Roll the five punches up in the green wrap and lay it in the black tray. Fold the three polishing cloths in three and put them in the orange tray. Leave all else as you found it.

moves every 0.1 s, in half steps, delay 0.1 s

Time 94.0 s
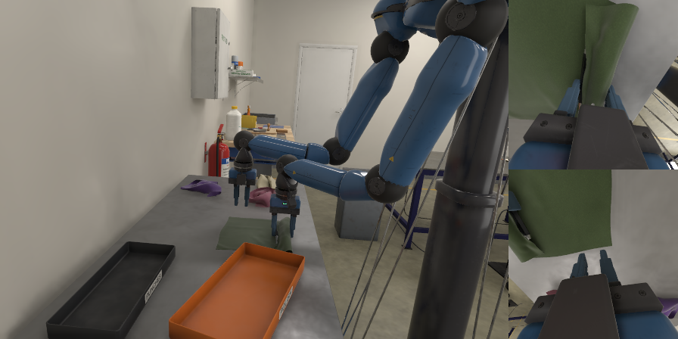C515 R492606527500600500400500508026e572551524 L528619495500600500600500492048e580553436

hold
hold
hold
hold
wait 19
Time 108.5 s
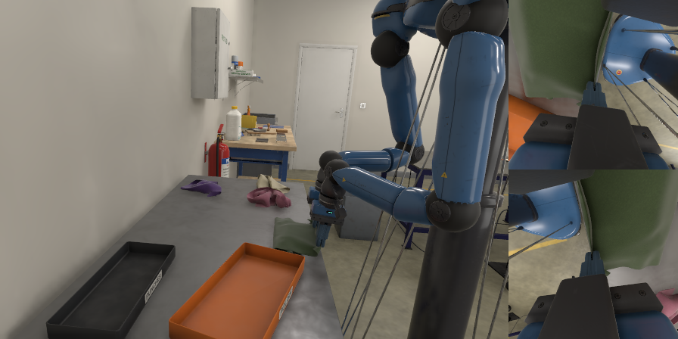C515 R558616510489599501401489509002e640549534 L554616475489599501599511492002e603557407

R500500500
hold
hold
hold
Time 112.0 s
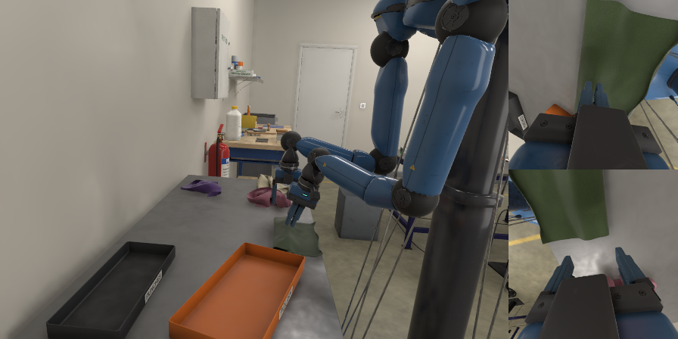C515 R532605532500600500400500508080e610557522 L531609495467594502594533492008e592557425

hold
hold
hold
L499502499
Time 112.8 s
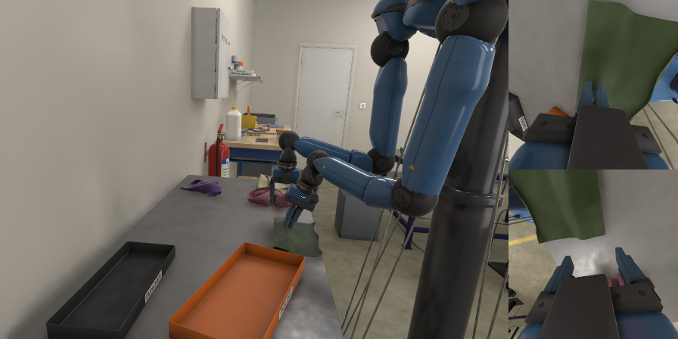C515 R531605532500600500400500508080e610557522 L531611495466594503594534492008e592557425

L500504500
L500502500
hold
hold
L500502500
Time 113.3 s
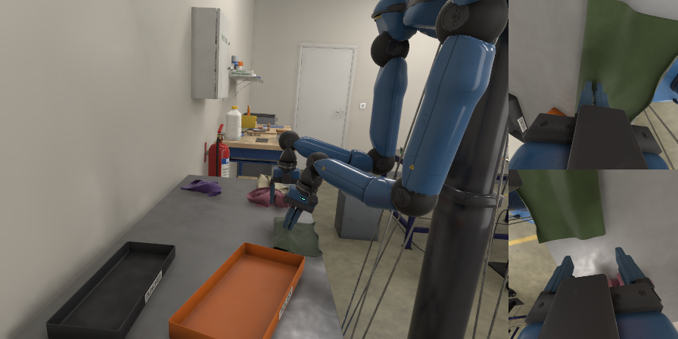C515 R531605532500600500400500508080e610557522 L531612495466594503594534492008e592557425

L500504500
L499504499
L497504500
L497506500
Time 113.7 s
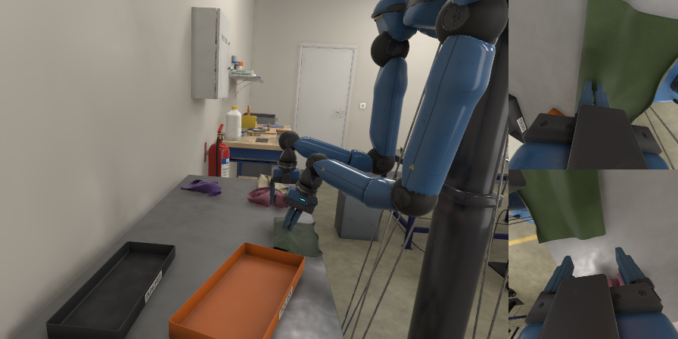C515 R531605532500600500400500508080e610557522 L530613495466594503594534492008e592557425

hold
L500506500
hold
hold
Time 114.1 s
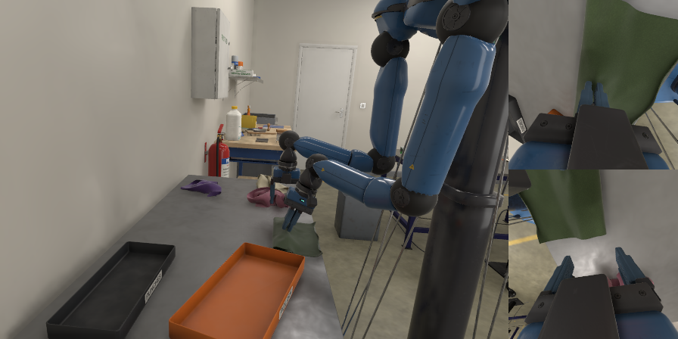C515 R531605532500600500400500508080e610557522 L530613495466594503594534492008e591557425

R499500501
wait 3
L499506499
hold
L497504500500500497500
L496504499
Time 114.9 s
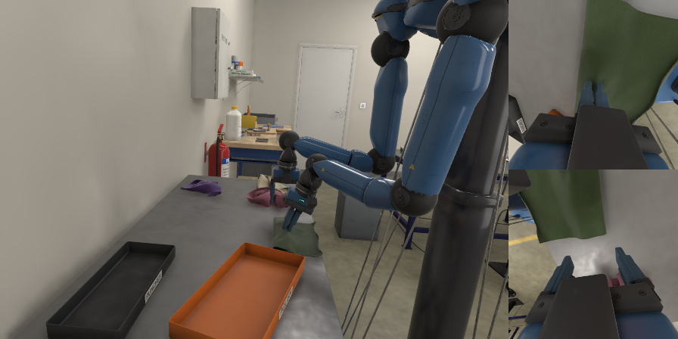C515 R531605533500600500400500508080e610557522 L530613495466594503594534492008e591557425

L493504499500500497500
L493504499499500496500
L492504500
L490504499499500496500
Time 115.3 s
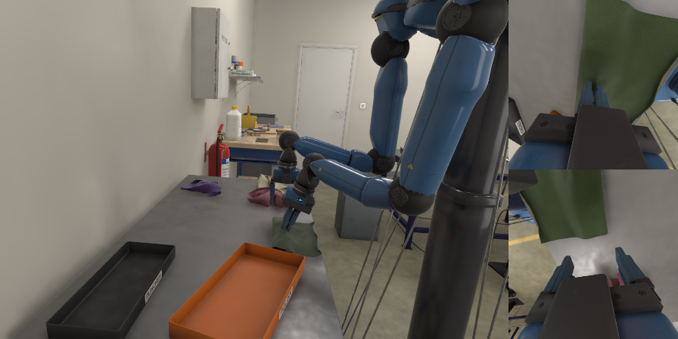C515 R531605533500600500400500508080e610557522 L529613495468595503595532492008e591556426

L490504499499500496500
L489504500500500494500
L489502500500500494500
L487502499499500496500
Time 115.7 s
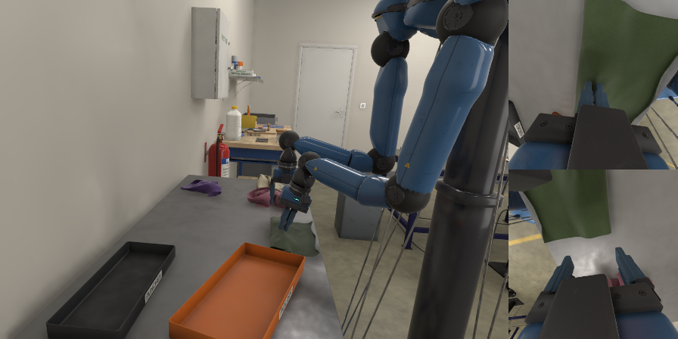C515 R531605533500600500400500508080e610557522 L527613495472596503596528492008e589556428

L487502499498500493500
L486502500498500493500
L486502500500500494500
L486502500500500494500
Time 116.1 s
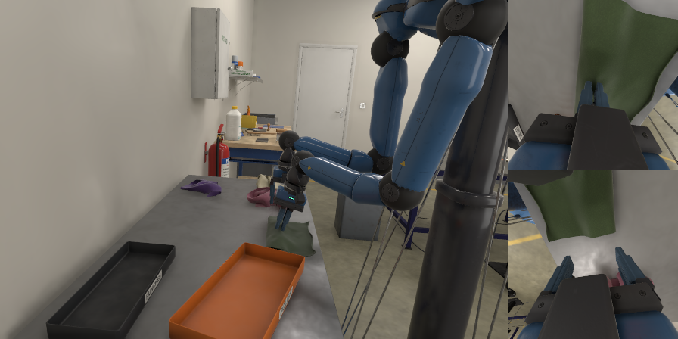C515 R531605533500600500400500508080e610557522 L524613496477597502597523492008e586555431

L486502500498500493500
L486502500498500493500
L486502500500500494500
L486502500500500494500
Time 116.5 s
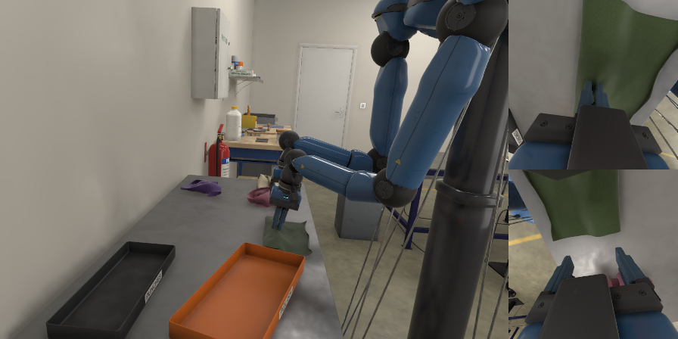C515 R531605533500600500400500508080e610557522 L521613496481598502598519491008e583554433

L486504500500500494500
L487504499498500493500
L489504500
L489504500499500496500
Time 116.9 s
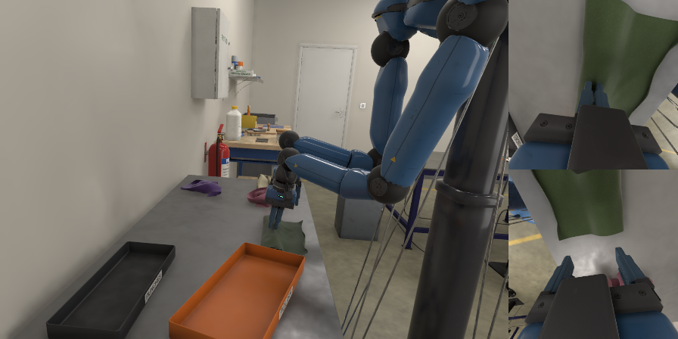C515 R531605533500600500400500508080e610557522 L519613496485599501599515491008e580553435

L490504499500500494500
L490504499500500494500
L490504499499500496500
L490504499499500496500
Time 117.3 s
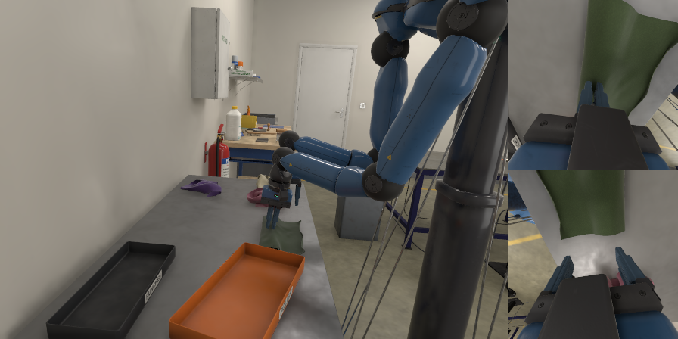C515 R531605533500600500400500508080e610557522 L517613496489599501599511491008e578552437

L492504500
L493504499
L496504499499500499500
hold
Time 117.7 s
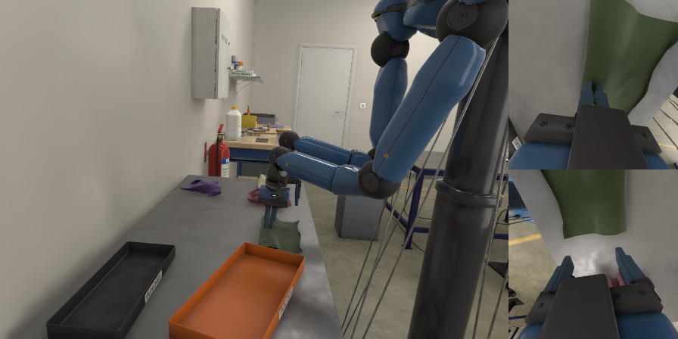C515 R531605533500600500400500508080e610557522 L515613496491600501599509491008e576552438

hold
hold
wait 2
L500506500
hold
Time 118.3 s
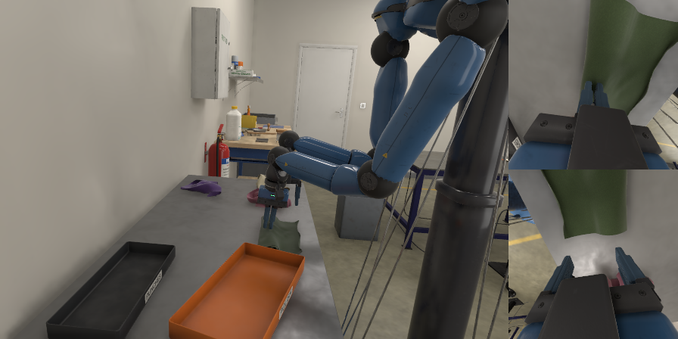C515 R531605533500600500400500508080e610557522 L515613496491600500599509491008e575551438

hold
L499508499500500497500
hold
L496508499500498497500
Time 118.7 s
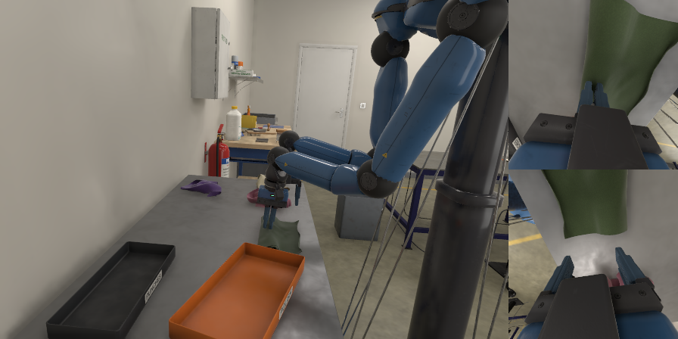C515 R531605533500600500400500508080e610557522 L515613496492600501599508491008e575551439

L494506500500498497500
L493506499499500496500
L493506499500500494500
L490506499500500494500
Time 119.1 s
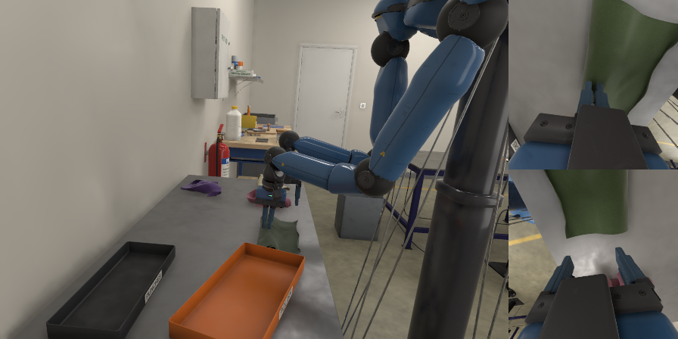C515 R531605533500600500400500508080e610557522 L514613496495600500600505492008e573550440

L489504500500500494500
L487502502500500494500
L489504500500500494500
L489506500500500494500
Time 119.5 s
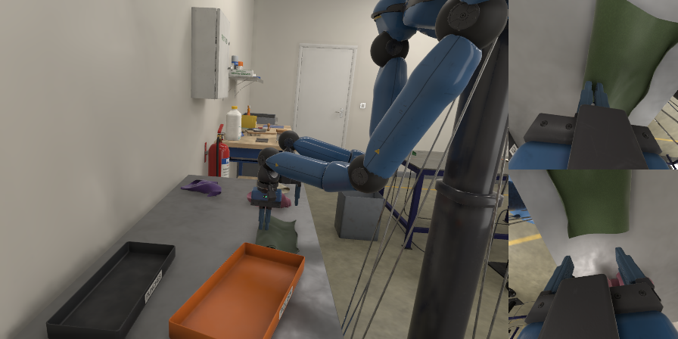C515 R531605533500600500400500508080e610557522 L511615497499600500600501492008e569548442

L489508500500500494500
L489508500500500494500
L490510502500500494500
L489510500499500496500
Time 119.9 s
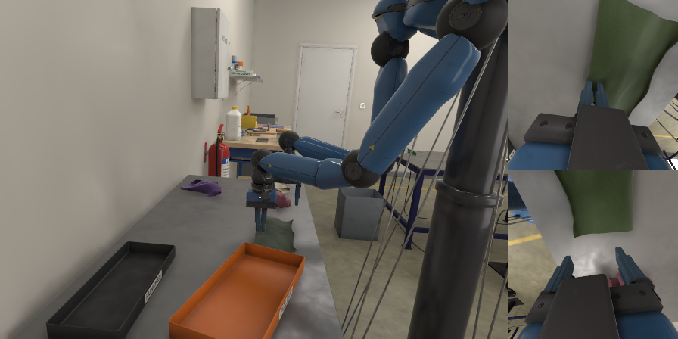C515 R531605533500600500400500508080e610557522 L509616497503600500600497492008e566547444

L489508500499500496500
L490508499500500494500
L489508500500500494500
L492508500
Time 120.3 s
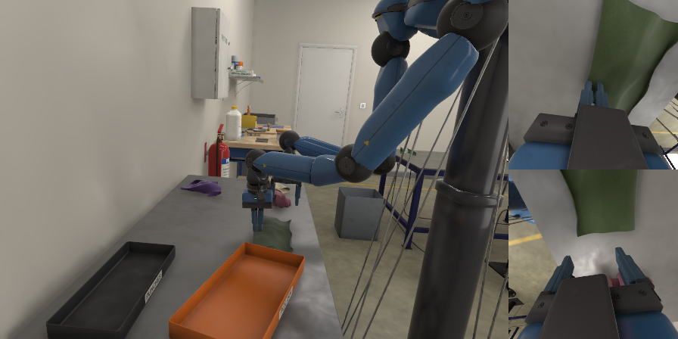C515 R532605533500600500400500508080e610557522 L507616497508600500599492492008e562544446

L493508499500498497500
L496508499500498497500
L496508499500500497500
L499508499
